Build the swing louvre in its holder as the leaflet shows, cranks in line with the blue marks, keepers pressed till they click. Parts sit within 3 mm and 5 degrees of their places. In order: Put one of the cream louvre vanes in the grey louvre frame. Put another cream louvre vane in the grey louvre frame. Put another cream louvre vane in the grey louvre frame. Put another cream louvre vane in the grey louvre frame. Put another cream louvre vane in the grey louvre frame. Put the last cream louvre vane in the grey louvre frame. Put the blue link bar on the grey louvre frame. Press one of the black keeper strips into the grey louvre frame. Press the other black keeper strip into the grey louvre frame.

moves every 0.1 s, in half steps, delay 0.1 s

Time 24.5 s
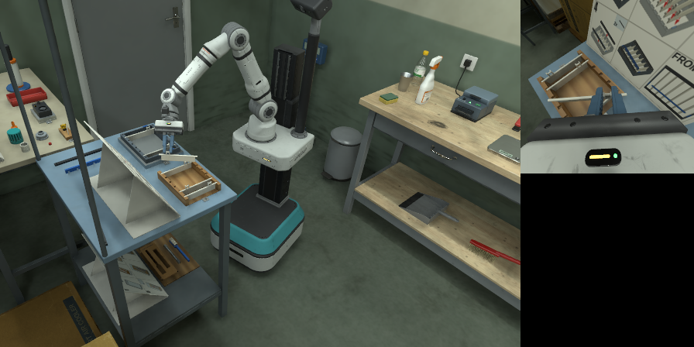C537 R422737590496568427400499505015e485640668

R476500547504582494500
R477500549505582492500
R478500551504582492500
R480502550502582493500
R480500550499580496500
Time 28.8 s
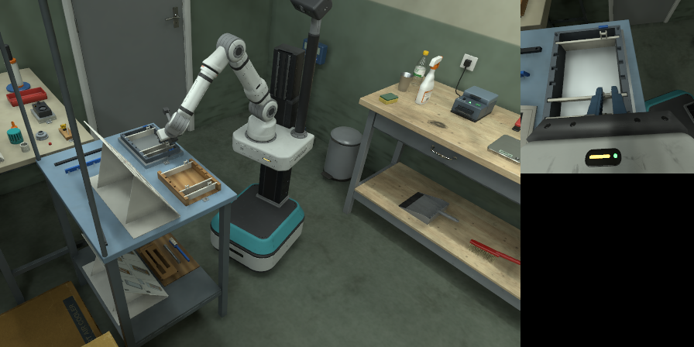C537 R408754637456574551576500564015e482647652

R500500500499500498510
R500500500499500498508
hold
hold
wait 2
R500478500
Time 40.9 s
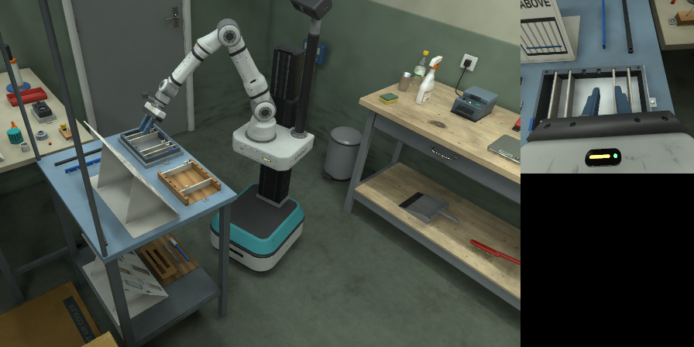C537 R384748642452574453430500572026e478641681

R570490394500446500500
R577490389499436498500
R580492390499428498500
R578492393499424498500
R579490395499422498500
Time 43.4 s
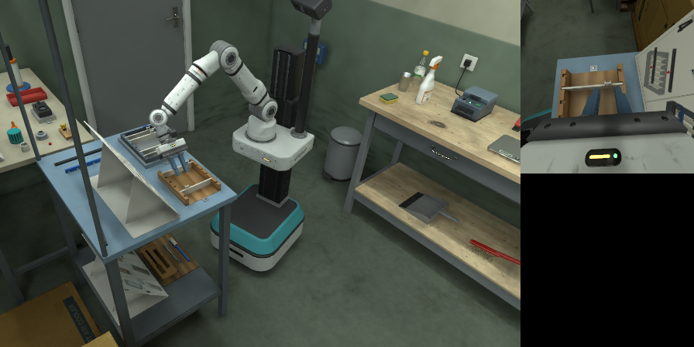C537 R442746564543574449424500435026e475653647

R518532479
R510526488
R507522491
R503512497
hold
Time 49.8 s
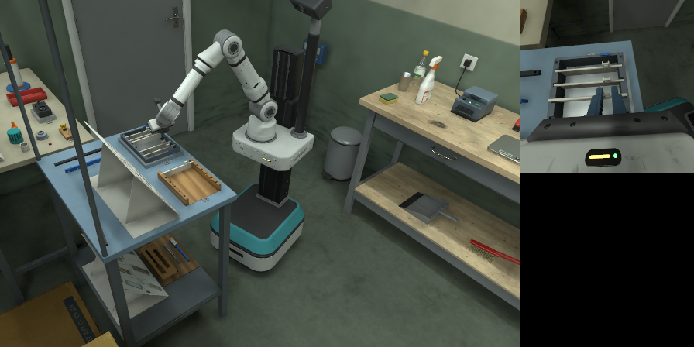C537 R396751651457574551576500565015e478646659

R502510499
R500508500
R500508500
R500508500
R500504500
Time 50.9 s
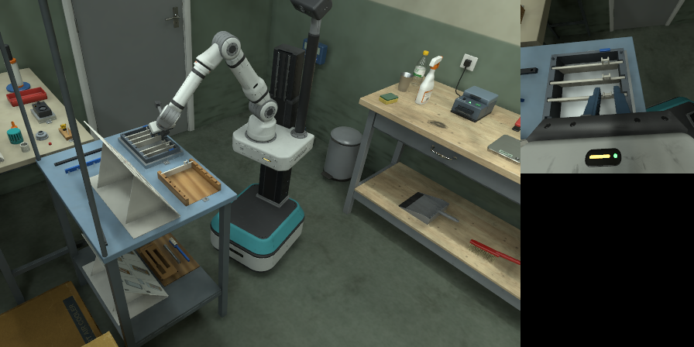C537 R396754651457574551576500565023e477647658

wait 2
R500482500
R502464499500500500504
R511456490
R522462473
R541476449
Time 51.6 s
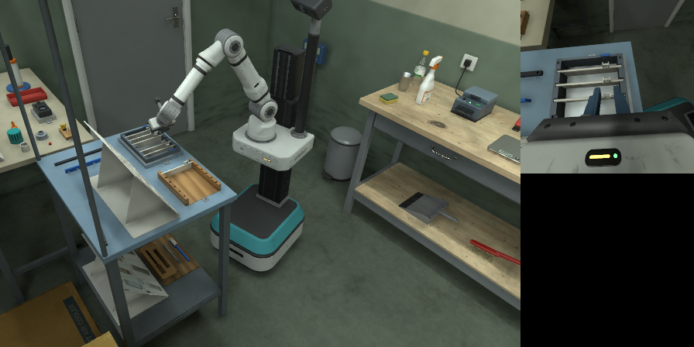C537 R397748650457574551576500565023e480644660

R557488428
R568492416
R572492412
R574492411
R576492409
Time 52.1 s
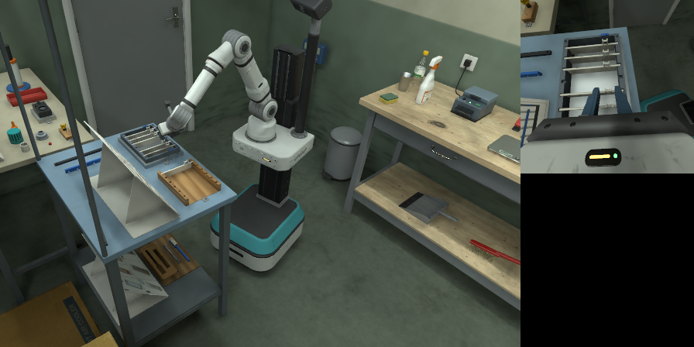C537 R413744631456574551576500565027e488643654

R576492409
R574492410
R574494410
R572494412
R565494421
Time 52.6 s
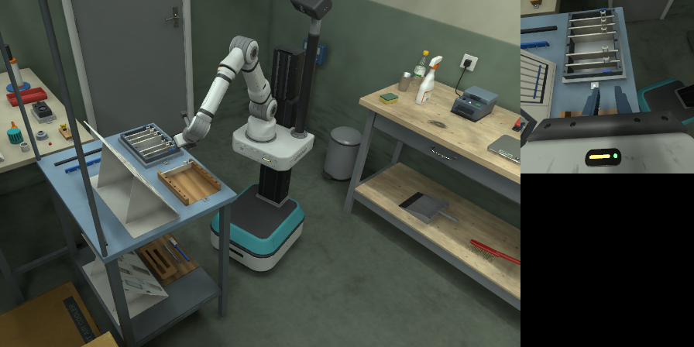C537 R433742607456574551576500565027e496646643

R553494434
R537498455
R524498472
R512498485
hold
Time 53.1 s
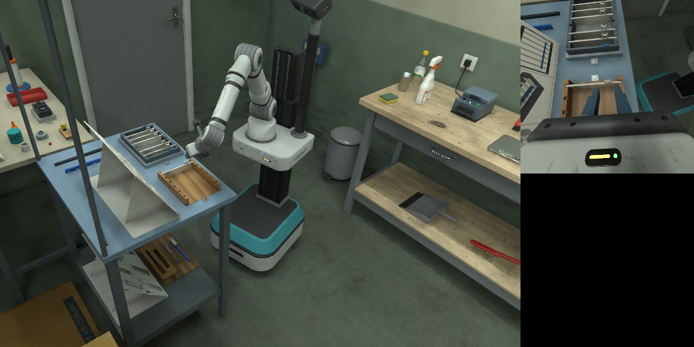C537 R446741592457574551576500565027e501649635

hold
R499500503
hold
hold
R490512512
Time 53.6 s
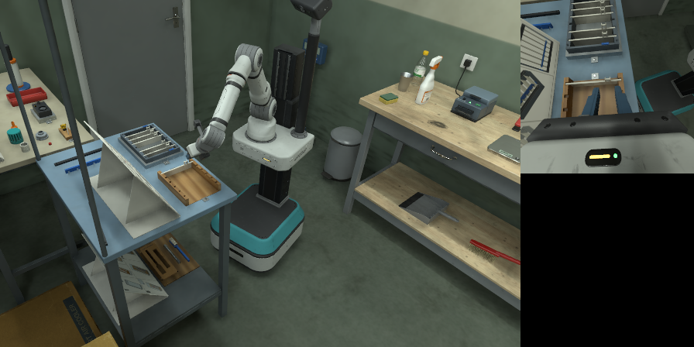C537 R447741591457574551576500565027e501649635

R480528526
R471542538
R468548541
R474544533
R483534523
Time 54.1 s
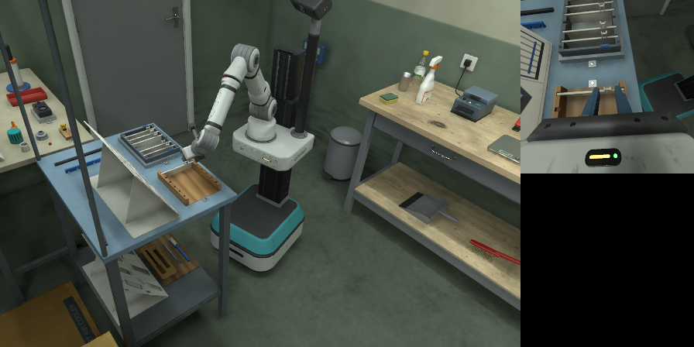C537 R440750599457574551576500565027e497650636

R490526514
R493522509
hold
R500504500
hold
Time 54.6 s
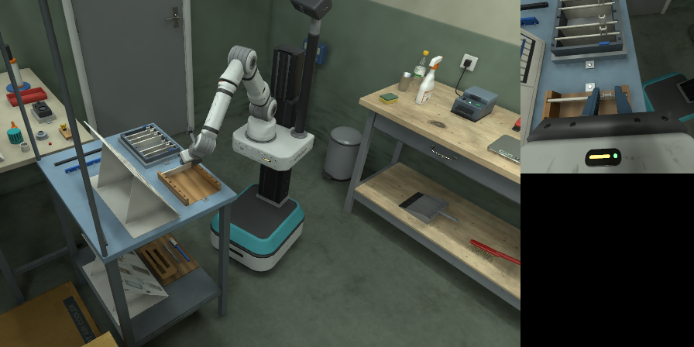C537 R438756602457574551576500565027e494651634

R500500500500500500473
hold
hold
hold
hold
hold
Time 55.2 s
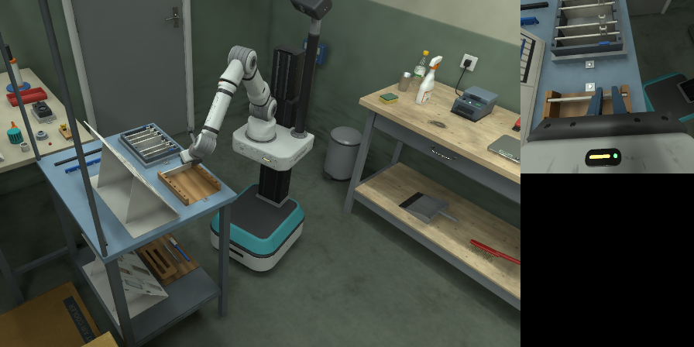C537 R438756602457574551576500565015e494652634

hold
hold
R500480500
R500458500
R501436502
R497424503
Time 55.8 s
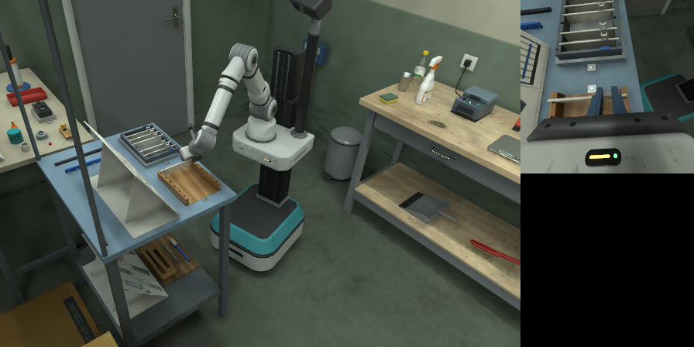C537 R438750602457574551576500565015e495650636

R485430512
R470448528
R449468553
R432480576
R426492589
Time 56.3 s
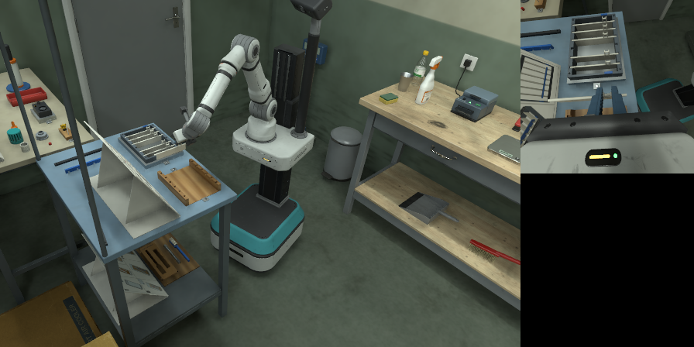C537 R429736610457574551576500565015e497644646

R425502593
R427508592
R429510592500500500500
R436512583
R447514570
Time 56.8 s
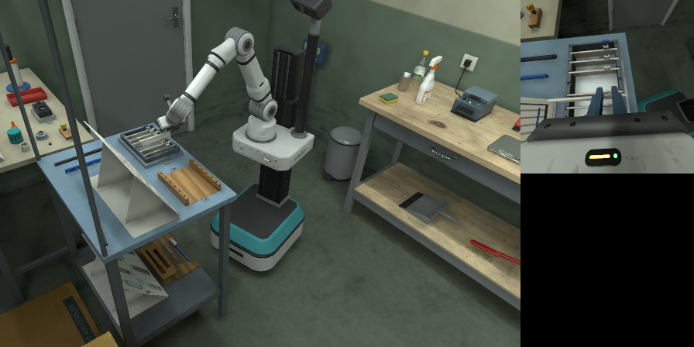C537 R409737635458575551577500564015e490641657

R463520550
R477528530
R490532514
R498530505
R500518500
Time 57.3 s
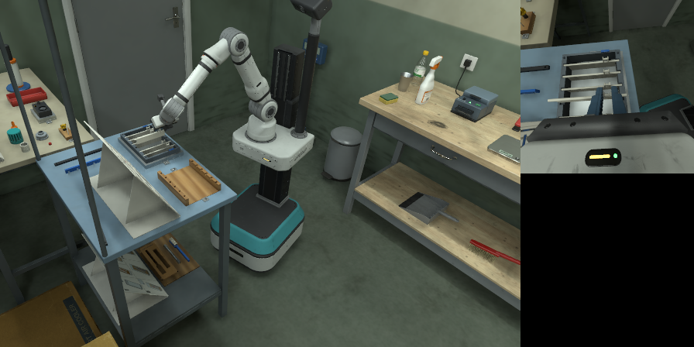C537 R402744645457574551576500564015e484643660

hold
hold
R500500500
R500504500
R500508500
R500510500
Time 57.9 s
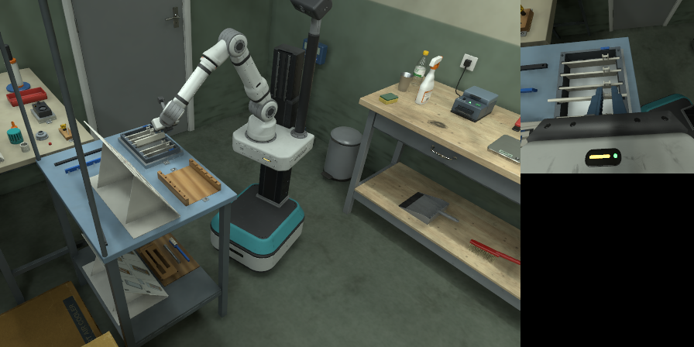C537 R402746644457574551577500564015e483644659

R500510500
R500510500
R501510502
R501512502
R502510499
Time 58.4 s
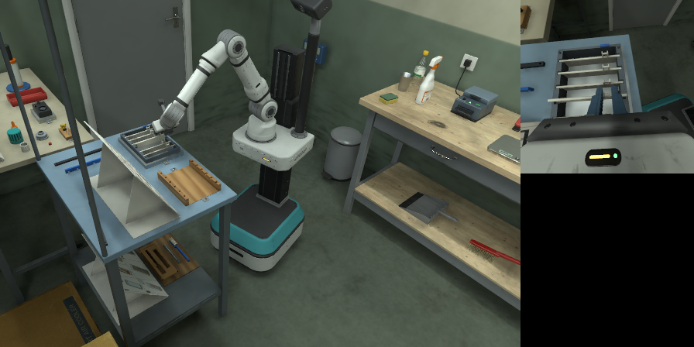C537 R402749644457574551577500564015e482644658

R502510499
R500510500
R500510500
R500510500
R500510500
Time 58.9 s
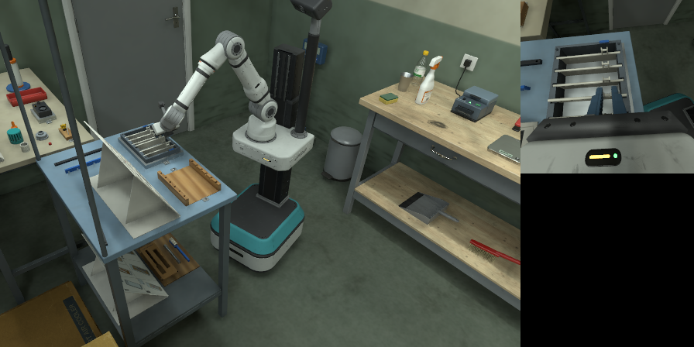C537 R402752644457574551577500564015e481645657

R500510500
R500510500
R500510500
hold
hold
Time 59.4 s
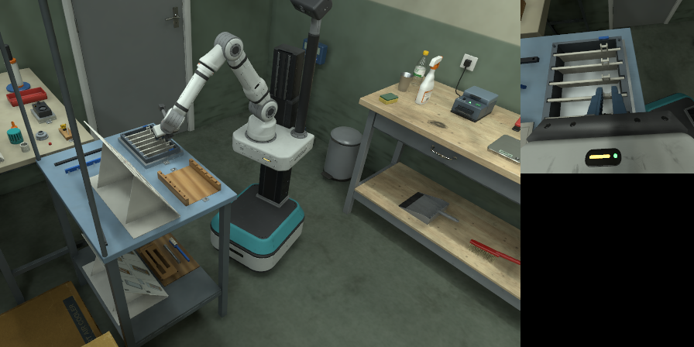C537 R402754644457574551576500564015e479646656

R500500500
hold
hold
hold
hold
hold
R500500500500500500510
R500500500500500500508
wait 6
R500480500
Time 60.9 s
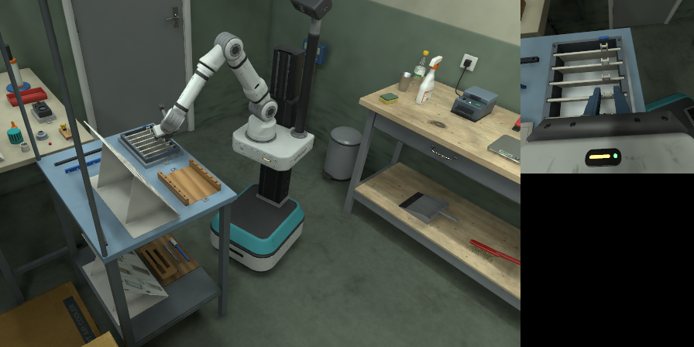C537 R402754644457574551576500564023e479647655

R497462499500498500500
R483456493499488509500
R464462488498478518500
R445474477497464522500
R437486472498452524500
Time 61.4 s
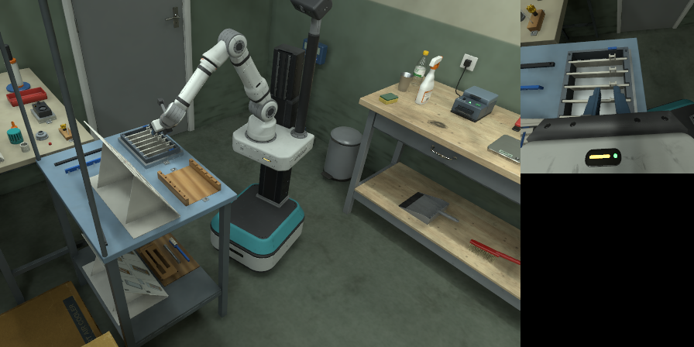C537 R398746643448572546571505571023e483643659

R438492469497446520500
R444492469495446517500
R449494472493446511500
R453498470495446504500
R451498469501442497500
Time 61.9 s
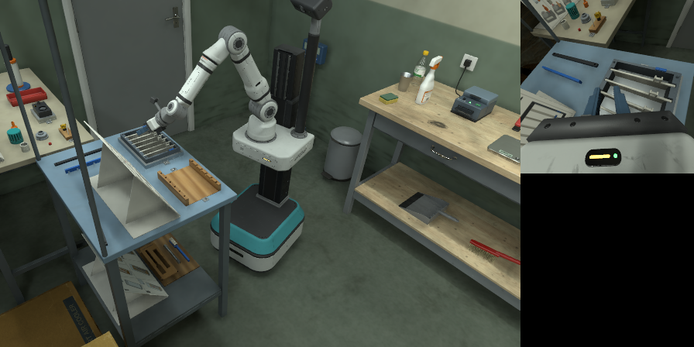C537 R382743635422562513529517594023e483642664

R445498467507436491500
R442500468512434487500
R442500470517436488500
R445498471517440494500
R444494469512444498500
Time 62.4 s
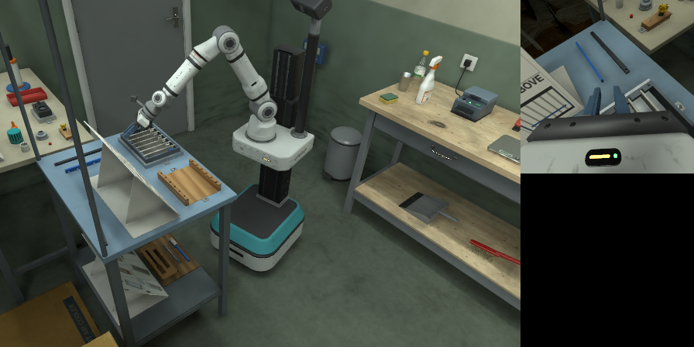C537 R367743626431568475475510596023e474645669

R445492471509454501500
R451494475508462504500
R463496481506474504500
R475496490501486504500
R488496496
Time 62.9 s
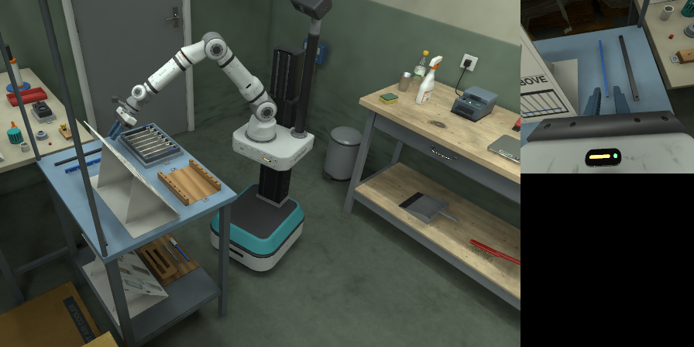C537 R355742619444571457439500580023e462653669

hold
R500498500500500500500
hold
hold
R500500500
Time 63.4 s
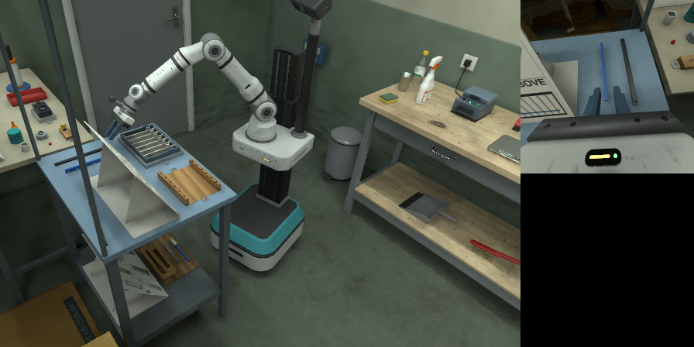C537 R353742619445571456437500578023e461653669

R497502497
R486510486
R471522472
R451538454500498500500
R436550440500496500500
R435552436
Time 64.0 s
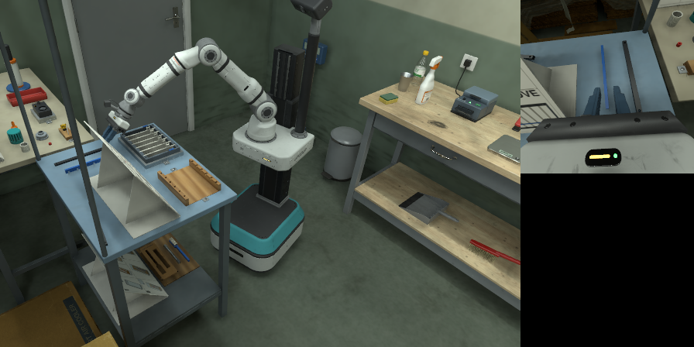C537 R347746613445571456437500578023e455660665

R444548444500498500500
R463540462
R481532482
R494516494499500503500
hold
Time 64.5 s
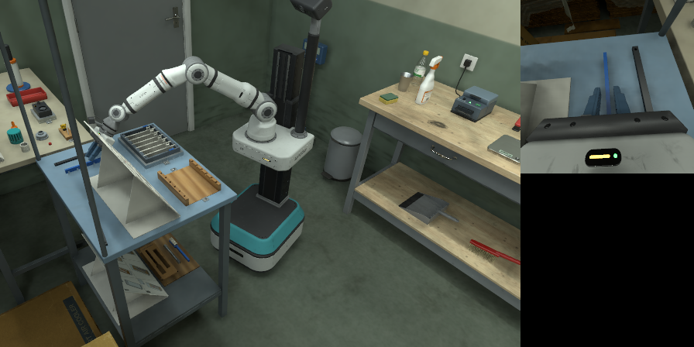C537 R335759600446571455436500577023e444676658

hold
R500498500
R498500501
R497512499
R496522495
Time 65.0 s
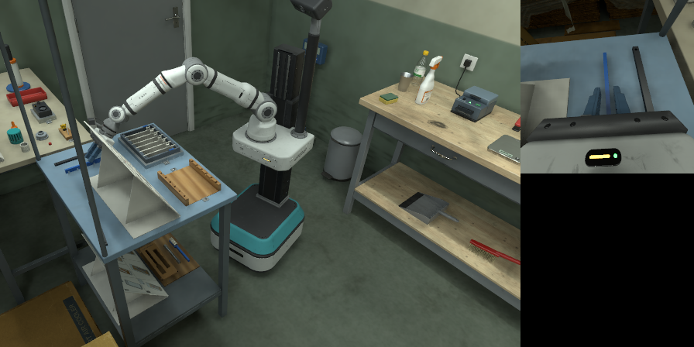C537 R334759600446571455436500577023e443677658

R496522495
R497514497
hold
hold
R500498500500500500477
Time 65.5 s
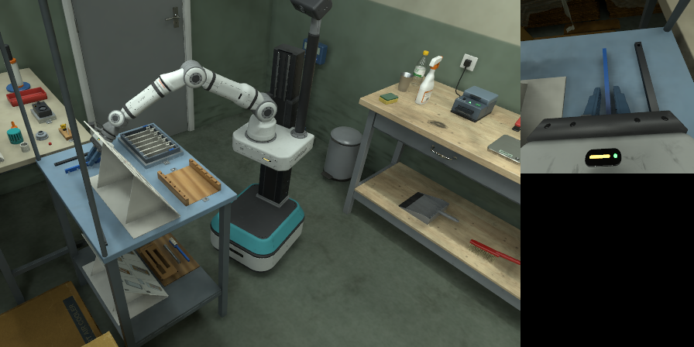C537 R333763599446571455436500577023e442680657

hold
hold
hold
hold
hold
hold
